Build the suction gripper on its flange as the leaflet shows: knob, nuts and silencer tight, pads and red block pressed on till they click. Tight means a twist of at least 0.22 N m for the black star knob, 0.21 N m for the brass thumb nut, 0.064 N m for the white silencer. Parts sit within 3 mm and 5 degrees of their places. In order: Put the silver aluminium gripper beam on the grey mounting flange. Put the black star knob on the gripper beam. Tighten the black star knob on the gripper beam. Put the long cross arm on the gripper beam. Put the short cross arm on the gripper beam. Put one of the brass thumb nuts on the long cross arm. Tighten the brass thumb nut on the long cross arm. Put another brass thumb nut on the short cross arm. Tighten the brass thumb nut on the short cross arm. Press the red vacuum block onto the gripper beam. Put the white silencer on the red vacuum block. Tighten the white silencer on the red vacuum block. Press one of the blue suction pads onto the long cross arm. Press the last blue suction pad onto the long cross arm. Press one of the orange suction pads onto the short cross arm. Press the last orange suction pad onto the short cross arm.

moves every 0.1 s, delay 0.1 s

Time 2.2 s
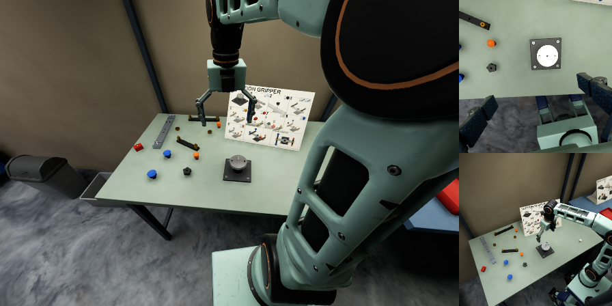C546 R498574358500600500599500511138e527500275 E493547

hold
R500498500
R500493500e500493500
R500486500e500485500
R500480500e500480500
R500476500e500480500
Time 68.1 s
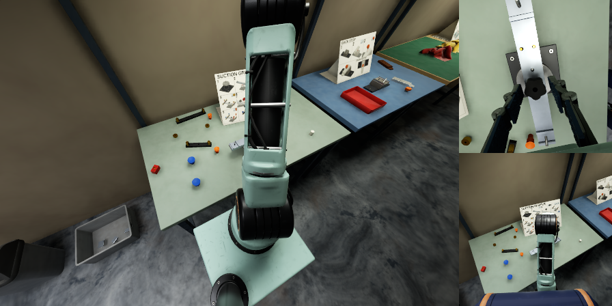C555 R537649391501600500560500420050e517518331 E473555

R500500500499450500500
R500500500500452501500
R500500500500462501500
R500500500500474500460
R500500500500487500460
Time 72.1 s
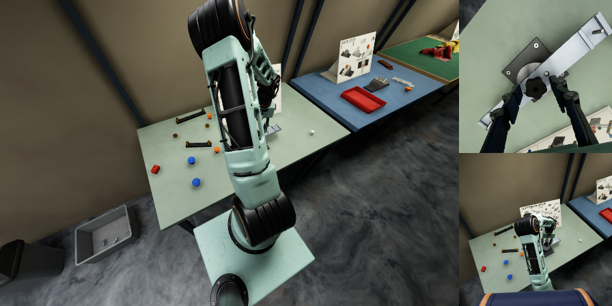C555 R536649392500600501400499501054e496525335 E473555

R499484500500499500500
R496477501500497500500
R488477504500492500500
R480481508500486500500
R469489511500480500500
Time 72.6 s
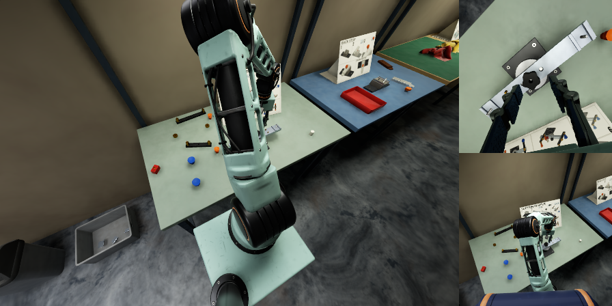C555 R533638393499600501400500492054e495520330 E473555

R461495515500475500500
R456499517500473500500
R452501518500472500491
R449500519501472500500
R449500519501472500500
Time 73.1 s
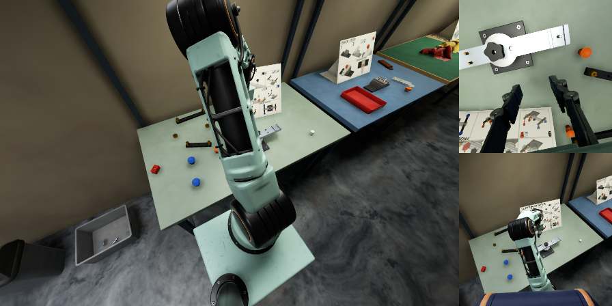C555 R509636401500600501416500445052e490521328 E473555

R451500518501472501500
R449500519501471501500
R450500519501472500500
R449501519501472500500
R450502519501472500500
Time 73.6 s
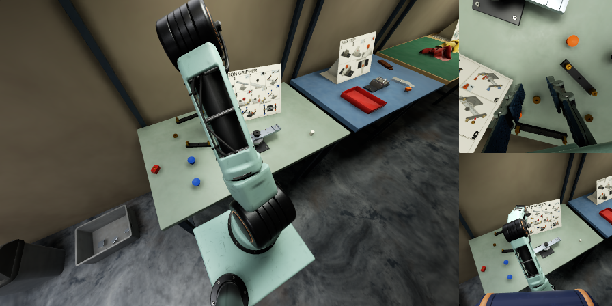C555 R484636411499600502452501412045e483527331 E473555

R451504518501472500500
R449510518502472501500
R450518519502472501500
R451528519501472500500
R454535518501473500500
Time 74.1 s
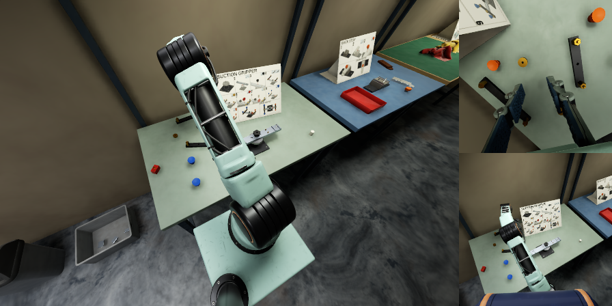C555 R453642422499600503510503401045e476540339 E473555

R460536515502475500500
R469531512502479500500
R478522509501485501500
R488514506501491501500
R495506503501496501500
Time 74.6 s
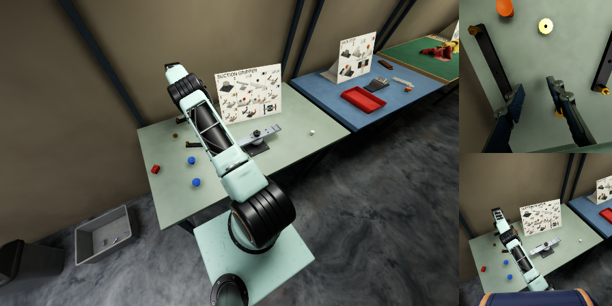C555 R436657428499600503546503411045e471565347 E473555

R498502501
hold
hold
hold
B507496500
B521489501
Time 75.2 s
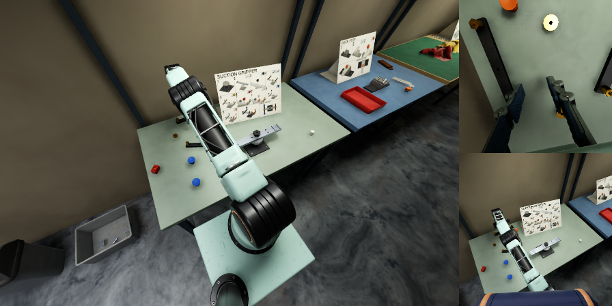C555 R435659428498600504549504413045e471567348 E473555

B534482502
B539479502
B537480502
B528485502
B514493501
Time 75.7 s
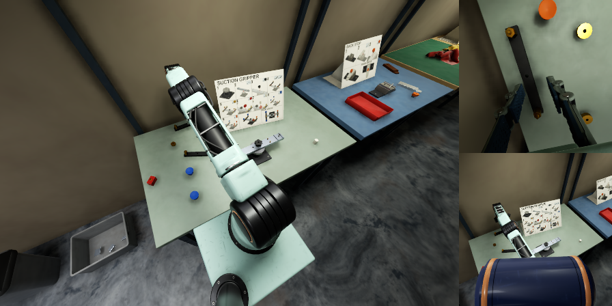C555 R435659428498600504549504413045e471567350 E473555

hold
hold
hold
hold
hold
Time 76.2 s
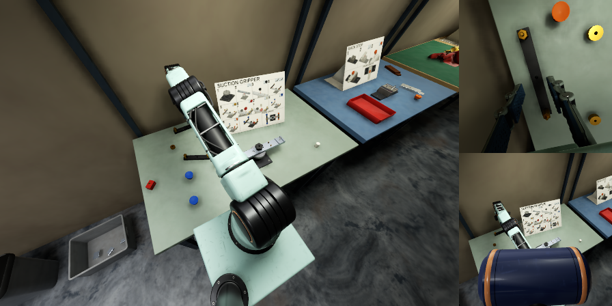C555 R435658429498600504549504413045e471567348 E473555

hold
R501503500
R501507499
R501512499
R501516499
R501519500
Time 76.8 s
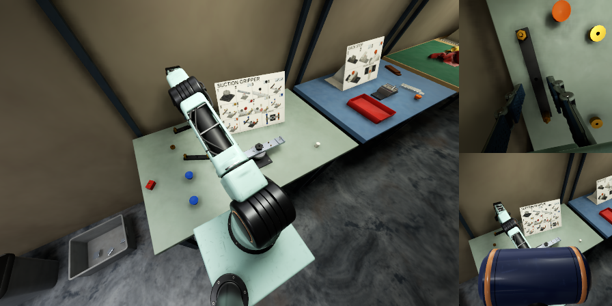C555 R435661428498600504549504413045e471568348 E473555

R500520500
R500515500
R500511500
R500506500
R500504500
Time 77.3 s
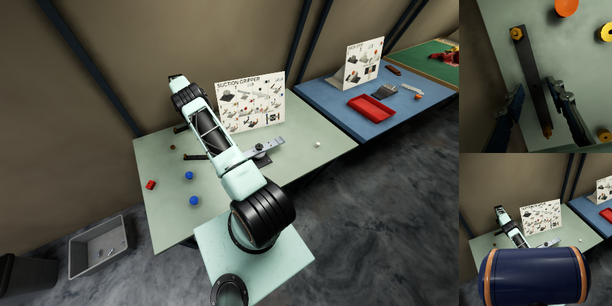C555 R435670428498600504549504413045e470574349 E473555

hold
hold
R500500500500500500460
R500500500500500500460
R500500500500500500460
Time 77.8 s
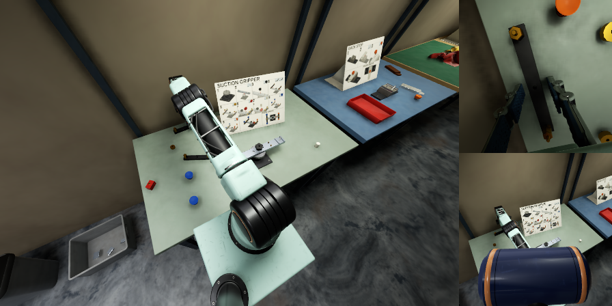C555 R435671428498600504549504413044e470574349 E473555

R500500500500500500465
hold
hold
hold
hold
R503496497500497500500
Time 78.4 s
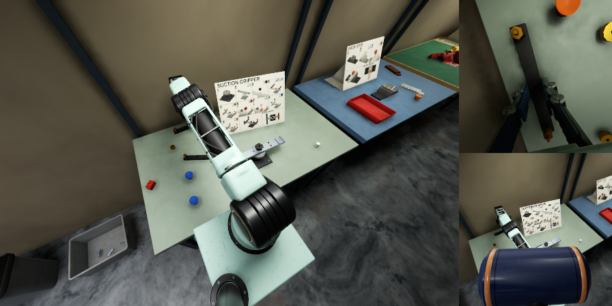C555 R435671428498600504549504413024e470574349 E473555

R506491492500494500500
R511480485500489500500
R517471478500484499500
R524464470500480499500
R529460464499477499500
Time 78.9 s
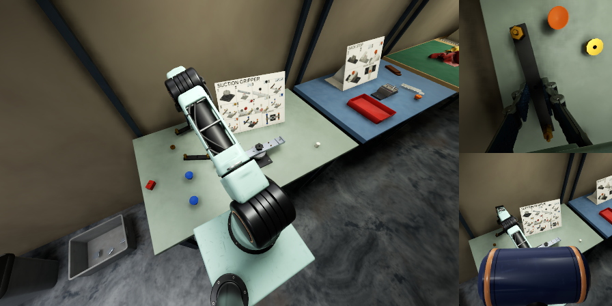C555 R440664422498600504563505422024e471558345 E473555

R533459462498475498500
R536461461498474498500
R537468461498475499500
R539476462498475499500
R539486464498475498500
